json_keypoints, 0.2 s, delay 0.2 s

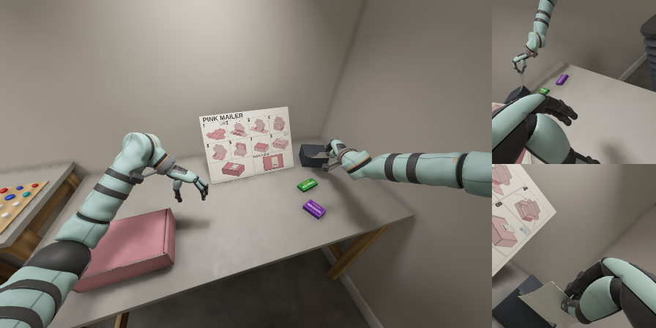R 726 -354 157, 60 -7 -80, 79 -9 61, 0, tips 12 34 103, 19 42 104, 4 44 105. L 516 162 134, -21 -6 -98, -12 99 -3, 61, tips 13 -3 105, 18 -76 106, 3 -76 105. Base. Camera 174 -3 543, 78 -2 -63, -2 -100 0
{"right": {"points": [653.4, -344.7, 252.5, 717.6, -352.7, 150.9, 733.4, -354.5, 163.0], "thumb": [12.5, 34.0, 103.0], "index": [18.7, 41.8, 103.8], "middle": [3.6, 43.7, 104.8]}, "left": {"points": [541.0, 168.3, 251.4, 511.5, 201.6, 132.9, 521.1, 121.6, 135.5], "thumb": [12.7, -2.7, 104.7], "index": [17.9, -75.8, 105.8], "middle": [3.3, -76.1, 105.3]}, "base": [0.0, 0.0, 0.000]}

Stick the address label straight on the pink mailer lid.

{"right": {"points": [632.2, -342.4, 285.1, 692.4, -349.7, 181.1, 708.7, -351.6, 192.6], "thumb": [14.5, 45.1, 99.0], "index": [17.2, 34.2, 100.2], "middle": [3.8, 40.2, 103.3]}, "left": {"points": [540.4, 168.8, 251.8, 511.1, 202.1, 133.2, 520.8, 121.7, 135.9], "thumb": [12.7, -3.2, 104.7], "index": [17.8, -76.0, 105.8], "middle": [3.9, -76.6, 105.3]}}
